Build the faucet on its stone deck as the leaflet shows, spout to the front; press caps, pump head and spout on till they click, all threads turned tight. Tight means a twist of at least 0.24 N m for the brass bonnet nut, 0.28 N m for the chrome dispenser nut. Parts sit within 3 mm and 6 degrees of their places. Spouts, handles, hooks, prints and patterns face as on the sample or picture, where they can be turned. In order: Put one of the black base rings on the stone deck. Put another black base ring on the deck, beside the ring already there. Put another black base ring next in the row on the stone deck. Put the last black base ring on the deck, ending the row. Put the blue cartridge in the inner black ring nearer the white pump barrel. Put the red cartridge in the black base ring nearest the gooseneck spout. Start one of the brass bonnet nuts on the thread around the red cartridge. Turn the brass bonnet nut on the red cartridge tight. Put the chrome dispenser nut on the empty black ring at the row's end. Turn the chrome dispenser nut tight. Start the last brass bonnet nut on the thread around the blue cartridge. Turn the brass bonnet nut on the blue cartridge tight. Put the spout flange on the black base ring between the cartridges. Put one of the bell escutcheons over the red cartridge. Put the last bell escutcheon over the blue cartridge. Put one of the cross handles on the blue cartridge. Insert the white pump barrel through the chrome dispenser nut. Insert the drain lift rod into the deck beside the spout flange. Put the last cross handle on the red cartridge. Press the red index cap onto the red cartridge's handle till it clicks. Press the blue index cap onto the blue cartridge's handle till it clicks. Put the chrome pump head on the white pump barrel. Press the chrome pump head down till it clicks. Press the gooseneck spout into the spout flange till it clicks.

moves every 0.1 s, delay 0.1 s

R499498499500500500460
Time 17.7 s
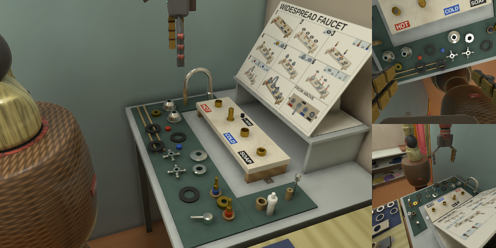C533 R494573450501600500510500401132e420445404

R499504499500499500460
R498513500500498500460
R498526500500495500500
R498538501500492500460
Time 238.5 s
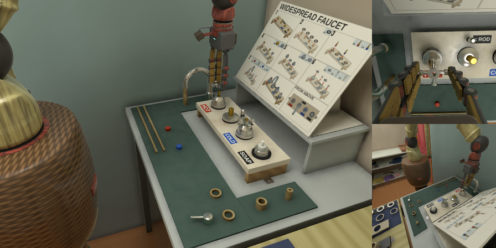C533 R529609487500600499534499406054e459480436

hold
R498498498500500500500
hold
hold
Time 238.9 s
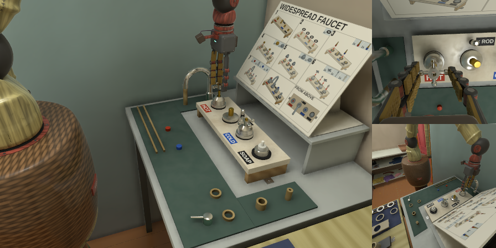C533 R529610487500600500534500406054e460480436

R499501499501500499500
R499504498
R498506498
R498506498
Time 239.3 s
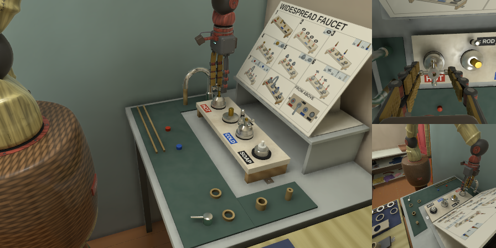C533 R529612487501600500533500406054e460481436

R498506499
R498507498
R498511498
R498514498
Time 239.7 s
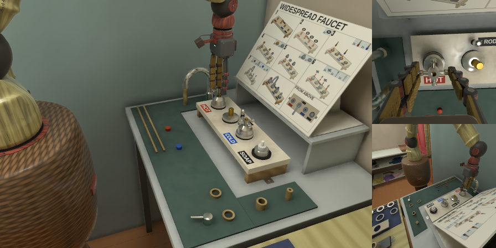C533 R529614487501600501534500406054e461482436

R497515498
R497515498
R496513497
R496511497
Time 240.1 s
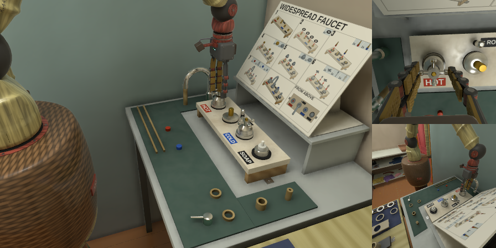C533 R529618487501600501533500406054e462484437

R495510496
R495512496
R494514496
R494515495
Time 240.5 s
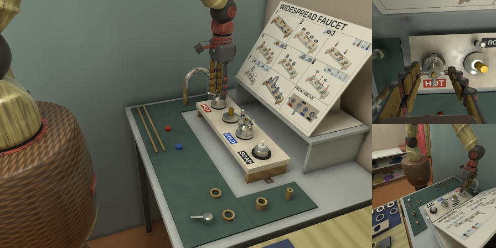C533 R529618487502600501533500406054e462484437

R494515495
hold
hold
hold
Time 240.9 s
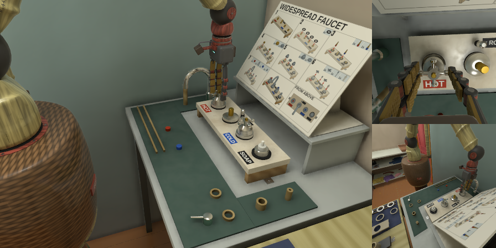C533 R529619487502600501533500406054e462484437

R496506497499500501518
R498500499
R498499499
R499498499
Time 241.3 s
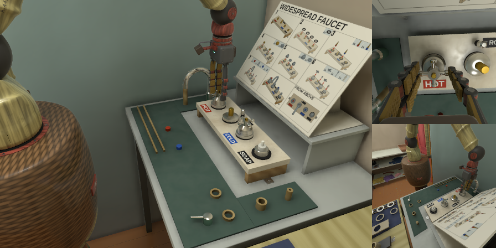C533 R529620487501600500533500406059e462485438

hold
R498496498
hold
hold
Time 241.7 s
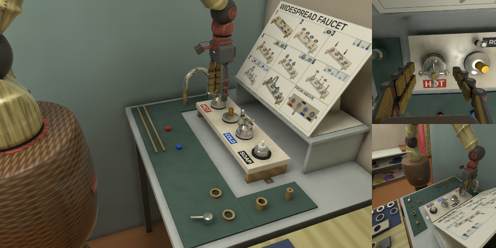C533 R529619487501600500533500406072e462484437

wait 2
R499489499
R499479499500500500461
R497472498
R491474495
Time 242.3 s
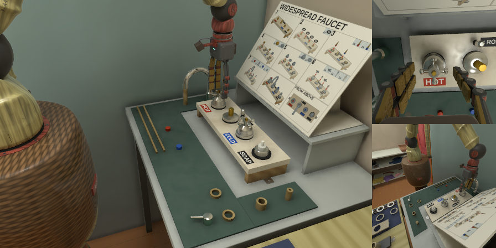C533 R529615487501600500533500406072e460482436

R480484490
R468498485
R459512482
R457520481
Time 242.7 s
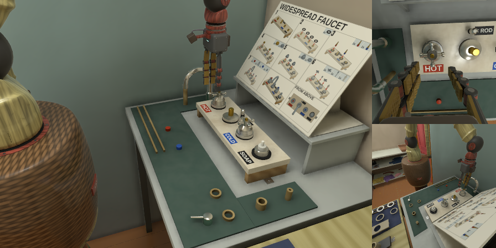C533 R521609483501600500533500406050e454475433

R457526480
R458527481
R458527481
R458527481500501501500
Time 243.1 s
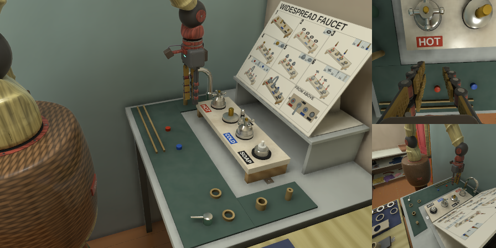C533 R503620476501600500533500406033e448472431

R460526481
R464524483
R476520489
R488515494
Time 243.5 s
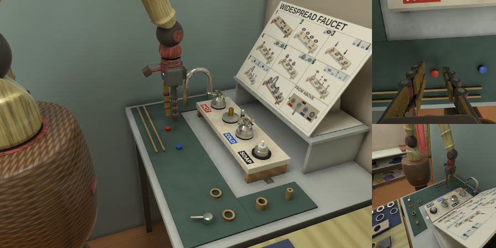C533 R485633468501600500533500405033e444474432

R495508497
hold
hold
hold
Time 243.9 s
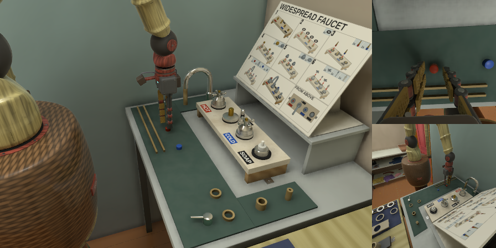C533 R483637467501600500533500405033e445476433

R500504499
R500510499
R499511499
R499507499500500500476
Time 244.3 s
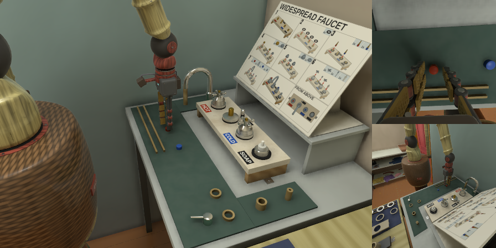C533 R483640467500600500532500405033e447478435

R499504499
R499501499
hold
hold
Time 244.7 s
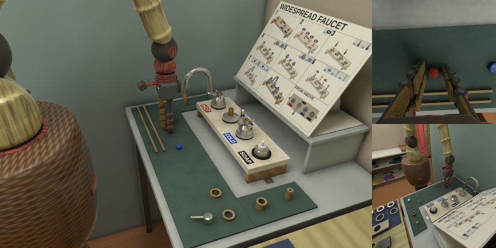C533 R483642467500600500532500405033e447479435

hold
hold
hold
hold
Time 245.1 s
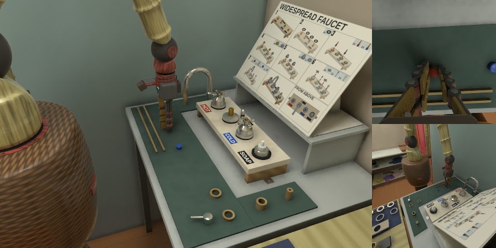C533 R483642467500600500532500405018e447479435

R501489500
R505478502
R517469507
R529467512
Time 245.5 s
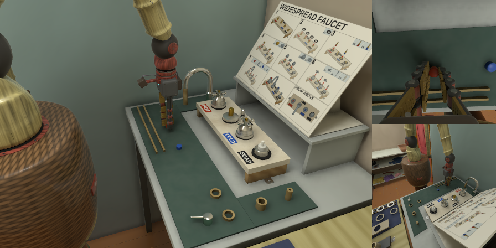C533 R485636468500600500533500405017e446475433

R538466516500499500500
R541467517
R541466518
R541466517
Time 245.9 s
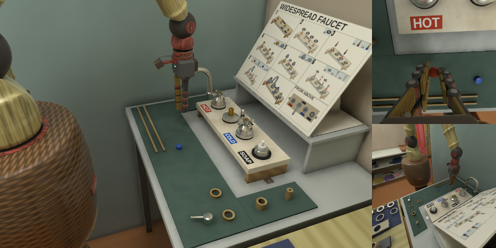C533 R502622475500600500533500406017e449473432

R542467517
R542470518
R540478518
R536488515
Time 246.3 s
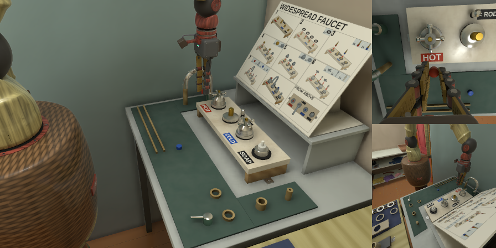C533 R520609483500600500533500406017e455475433

R524500510
R512507505
R503506501
hold
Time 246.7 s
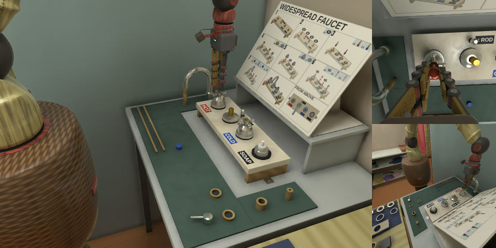C533 R530610487500600500533500406017e460480436

hold
hold
R499502499
R499506499
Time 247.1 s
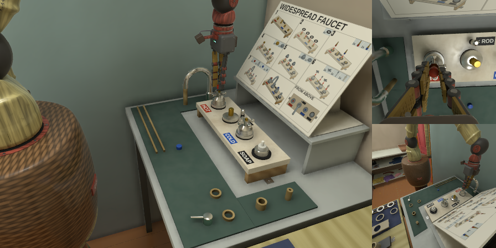C533 R529610487501600500533500406017e459480436

R499506498
R499504499
R498503499
R498504498
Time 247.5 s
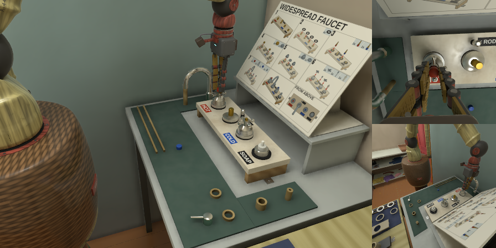C533 R529613487500600500533500406017e460482436

R498505498
R497506498
R496511497
R495516496
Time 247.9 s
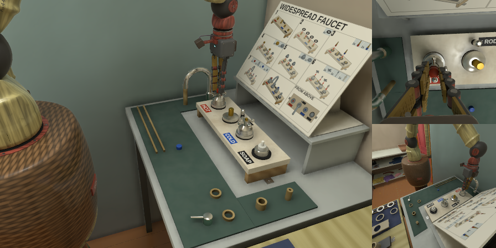C533 R529614487501600501533500406017e460482436

R493520495
R492524494
R492523494
R492522494
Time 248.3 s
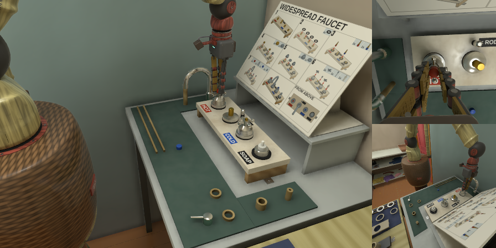C533 R529615487503600502533501406018e461482437

hold
hold
R494515495499500502512
R495510496
R497504497
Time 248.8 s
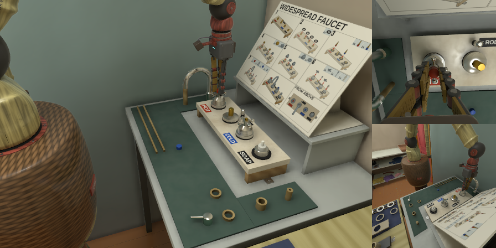C533 R529615487503600501533500406017e461482437

R498500498499500502500
R498499498
R498498498
hold
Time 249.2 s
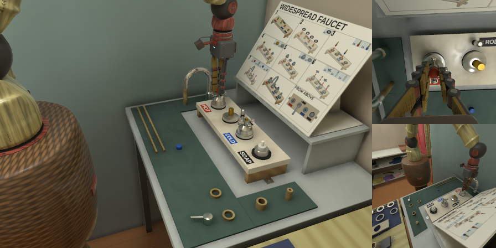C533 R529615487501600500534500406017e460482437

hold
hold
hold
hold
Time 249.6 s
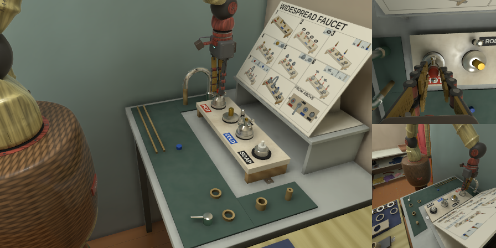C533 R529615487501600500534500406026e460482436

hold
R499488500
R498479498500500500504
R494475492
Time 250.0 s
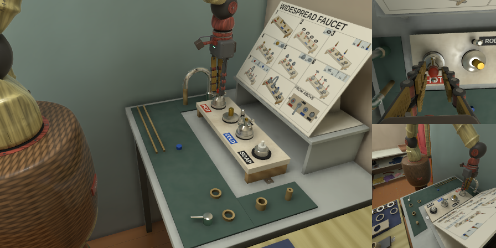C533 R529612487501600500533500406029e459480435

R488481483
R480495472
R473510464
R470520460
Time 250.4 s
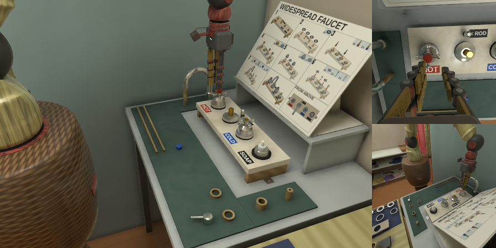C533 R524607480501600500534500406031e455474431

R470523460
R469525460
R469525460
R469526460
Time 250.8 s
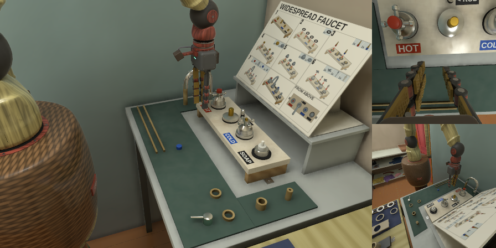C533 R510619461501600501533500406033e450470423

R470525460
R472524461
R475523466
R482520477
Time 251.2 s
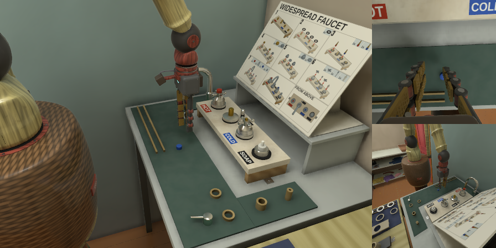C533 R499629446501600501533500406033e450471419

R490516488
R496509495
hold
hold
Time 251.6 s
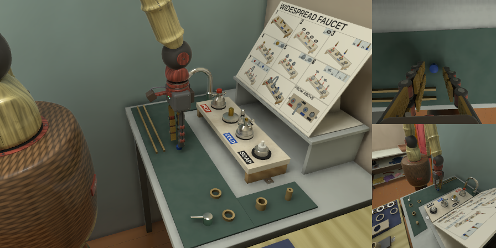C533 R494637440501600500534500406033e452474418

hold
R499504499
R499510499
R499511499
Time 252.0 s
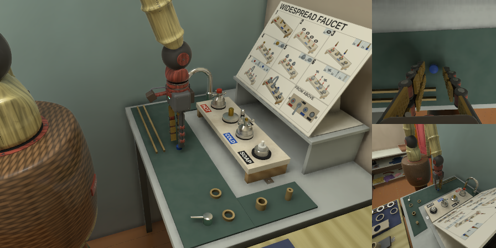C533 R494638440501600500534500406033e452474418

R500508500500500500476
R499504500
R499501499
hold
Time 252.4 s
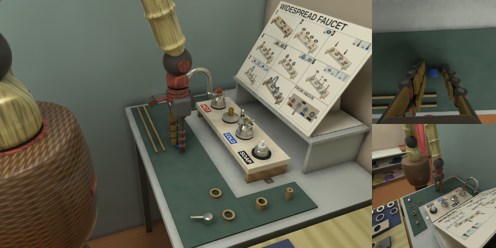C533 R494642440501600500534500406032e455478420

hold
hold
hold
hold
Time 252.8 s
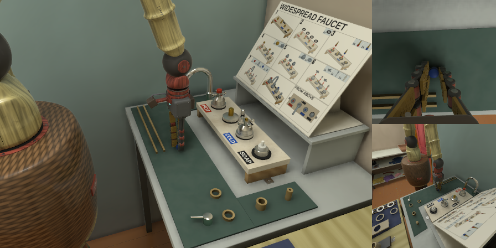C533 R494642440501600500534500406018e455478420

hold
R500491499
R503482499
R514473499
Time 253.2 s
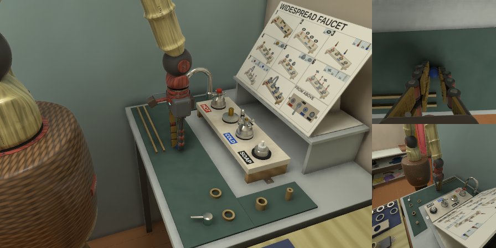C533 R494640440501600500534500406017e453475419

R525469499
R534468500
R539470500
R541471500
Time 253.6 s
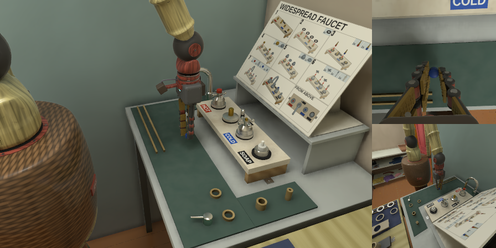C533 R503629440501600500533500406017e452471416

R540470499
R540469499
R540470499
R542474499
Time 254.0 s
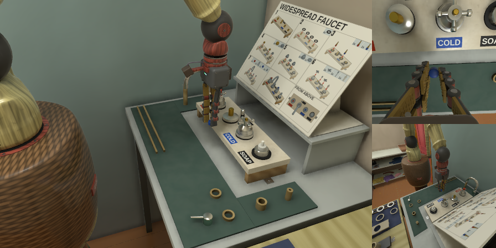C533 R524615440500600500533500406017e457470413

R542479499
R539487499
R533494499
R521502499
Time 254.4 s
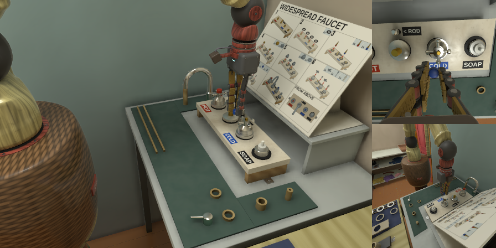C533 R540608440500600500533500406017e462473412

R509506499501501499500
R502505499
hold
hold
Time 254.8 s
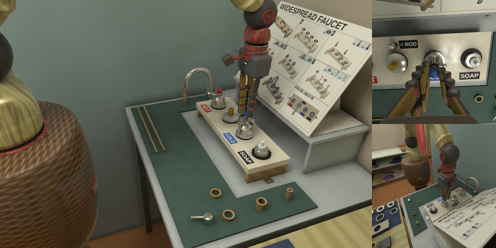C533 R546610440500600500533500406017e466476412

hold
R500502499
R500505499
R500506499
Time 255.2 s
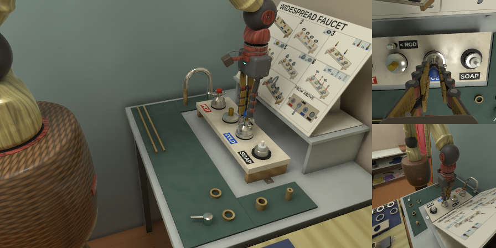C533 R546611440500600500533500406017e467477413

R499504499
R498503499
R498503498
R498504498
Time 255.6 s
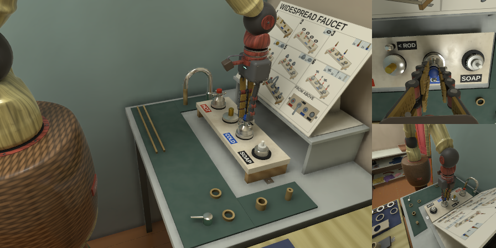C533 R546614440501600501533500406017e468478413

R497506498
R495510498
R494515497
R492520497
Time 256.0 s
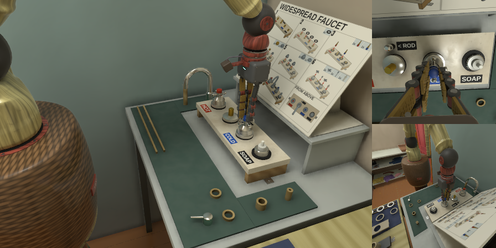C533 R546614440502600501533500406017e468478413

R491523496
R491523496
hold
hold
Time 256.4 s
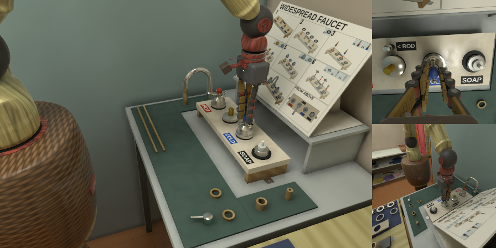C533 R546615440503600501533500405017e468479413

R493515497499499503512
R495509497
R496504498500500502500
R498499498
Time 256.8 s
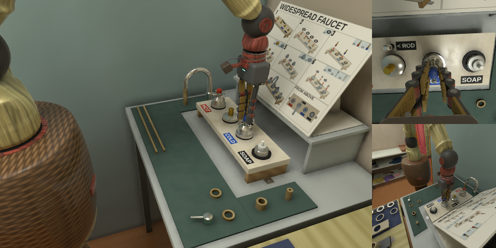C533 R546615440501600500533500406017e469479413

R498498498
hold
hold
hold
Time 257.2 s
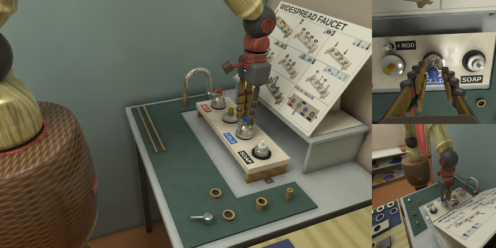C533 R546615439500600501533500406029e468479413

hold
hold
R500489499
R499480498500500500508
